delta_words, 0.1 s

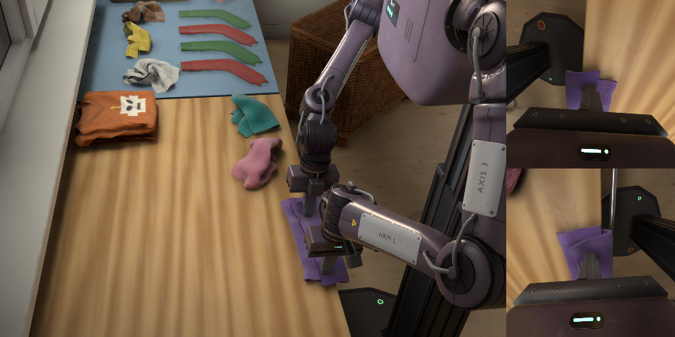R 154 936 949, -3 99 -9, 99 5 13, 0. L 179 935 776, -6 100 8, -99 -5 -14, 0. Base. Camera 1717, 2 65 76, 100 -3 0

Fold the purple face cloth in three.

R right 6 down 4 away 2 tipaway 0 L down 2 tipaway 0 open 1 B500500500
